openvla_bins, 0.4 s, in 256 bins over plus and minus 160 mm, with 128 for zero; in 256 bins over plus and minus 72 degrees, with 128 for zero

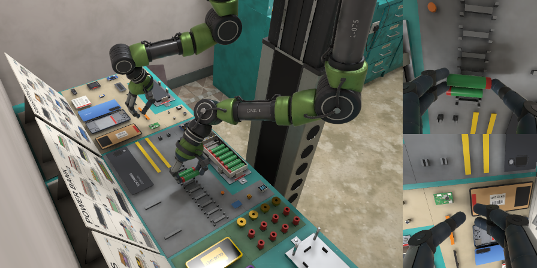R -226 -82 1251, -14 78 61, -81 26 -52, 11, tips 0 -15 145, 12 14 146, -12 14 147. L -38 130 1089, -2 75 67, -83 37 -43, 60, tips 0 39 145, 12 -39 147, -12 -38 147. Base. Camera 1670, 2 -74 -67

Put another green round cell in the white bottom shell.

128 128 128 128 128 128 22 128 128 128 128 128 128 128 128 128 158 83 164 128 128 128 92 128 128 128 128 128 128 128 128 128 128 128 128
